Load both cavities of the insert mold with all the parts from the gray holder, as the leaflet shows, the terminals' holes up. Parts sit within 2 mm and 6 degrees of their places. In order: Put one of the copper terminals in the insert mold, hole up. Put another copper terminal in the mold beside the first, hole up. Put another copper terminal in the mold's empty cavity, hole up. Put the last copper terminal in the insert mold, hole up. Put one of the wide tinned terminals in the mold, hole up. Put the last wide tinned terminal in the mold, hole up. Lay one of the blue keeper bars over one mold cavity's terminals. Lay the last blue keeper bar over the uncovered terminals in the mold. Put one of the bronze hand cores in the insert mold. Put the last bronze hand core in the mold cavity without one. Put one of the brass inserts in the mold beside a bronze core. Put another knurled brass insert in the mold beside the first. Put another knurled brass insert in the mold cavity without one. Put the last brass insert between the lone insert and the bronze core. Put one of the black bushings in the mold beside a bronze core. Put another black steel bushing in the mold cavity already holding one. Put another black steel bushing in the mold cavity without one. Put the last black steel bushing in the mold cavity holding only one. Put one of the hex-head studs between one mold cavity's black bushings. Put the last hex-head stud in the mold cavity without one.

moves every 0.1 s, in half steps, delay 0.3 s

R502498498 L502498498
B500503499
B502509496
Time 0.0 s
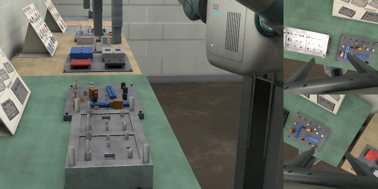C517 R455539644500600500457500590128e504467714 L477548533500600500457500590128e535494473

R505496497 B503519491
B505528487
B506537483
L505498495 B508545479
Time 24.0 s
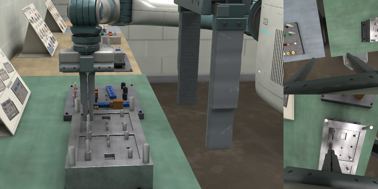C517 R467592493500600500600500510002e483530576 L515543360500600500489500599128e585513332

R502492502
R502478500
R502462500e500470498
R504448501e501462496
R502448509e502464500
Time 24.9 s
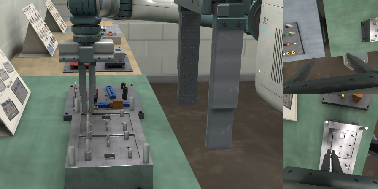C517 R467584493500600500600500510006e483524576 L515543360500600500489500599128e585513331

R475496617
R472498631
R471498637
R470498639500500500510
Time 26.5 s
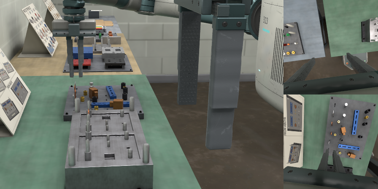C517 R448584569501600499600500510016e510528629 L515543360500600500489500599128e586513331

R495550530
R499532514
hold
hold
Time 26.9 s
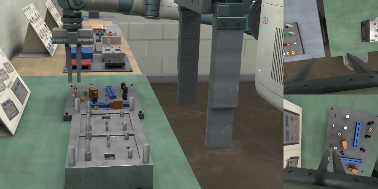C517 R446594582501600500600499510016e514533632 L515542360500600500489500599128e586513331

hold
hold
R502514500
R502526500
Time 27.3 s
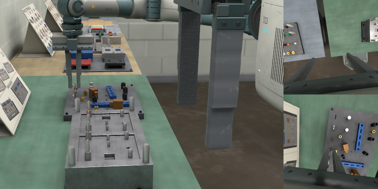C517 R445597583500600500600500510016e514534633 L515543360500600500489500599128e586513331

R502534500
R502530500
R502520500
R502510500
hold
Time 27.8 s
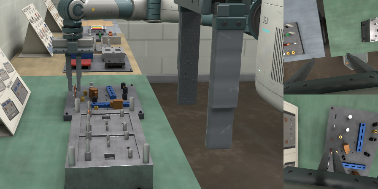C517 R445601583500600500600500510016e514535633 L515543360500600500489500599128e586513331

hold
R502498500500500500484
hold
hold
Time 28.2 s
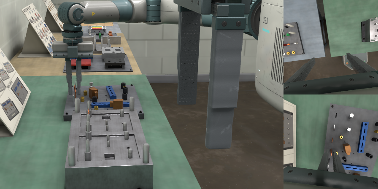C517 R445603583500600500600500510016e514536633 L515542360500600500489500599128e586513331

hold
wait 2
R502484500
R502464500
R502430498e495468497
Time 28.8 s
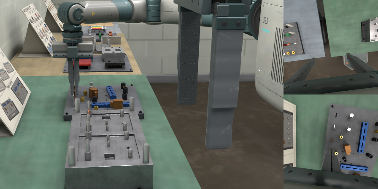C517 R445603583500600500600500510002e514536633 L515543360500600500489500599128e586513331

R506402491e495456495
R509384469e485446484
R514380446e474448471
R519388418
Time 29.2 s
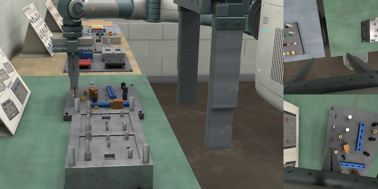C517 R445594582500600500600500510002e514532633 L515542360500600500489500599128e586513331

R524400397
R527418381
R529434371
R531454364500500500500
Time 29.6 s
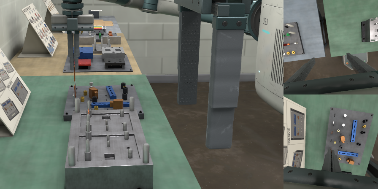C517 R448576571500600500600500510002e510524628 L515542360500600500489500599128e585513332

R532470360
R533484358
R533492356e445482407
R533496356
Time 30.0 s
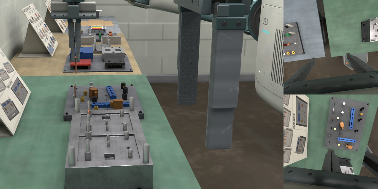C517 R452567549500600501600500509002e501519616 L515543360500600500489500599128e585513332

R533498356
R535498356
R533500356
R533498356
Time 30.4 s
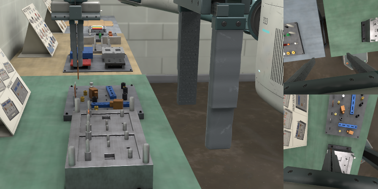C517 R457566525500600501600500509002e492516600 L515543360500600500489500599128e585513331

R533500356
R533500356
R533504358
R531514364
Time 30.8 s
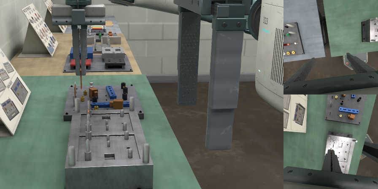C517 R462566501500600501600500509002e486515581 L515543360500600500489500599128e586513331

R529528375
R525550399
R519566426
R511578460
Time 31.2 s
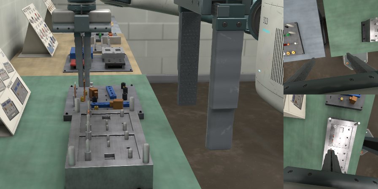C517 R467569479500600501600500509002e483515561 L515543360500600500489500599128e585513331

R506580481
R503566495
R504548499
R502526500
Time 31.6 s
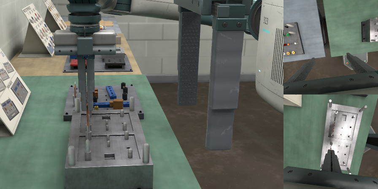C517 R469580469500600501600500509002e482521553 L515543360500600500489500599128e585513331

hold
hold
hold
hold
